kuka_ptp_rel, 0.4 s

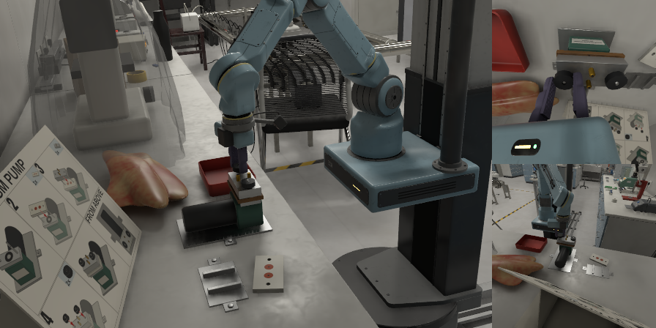R joints -20 35 18 88 -31 69 7, 532 291 122, 0 0 -100, -26 96 0, 28. Torso joints 399. Camera 754 1292 570, -21 -89 -40, -96 26 -8

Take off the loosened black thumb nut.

PTP_REL {A1 8.07, A2 0.62, A3 12.04, A4 2.09, A5 -8.20, A6 1.21, A7 -42.05}
GRIP(0.1)
SET_torso({t1 -1.1})
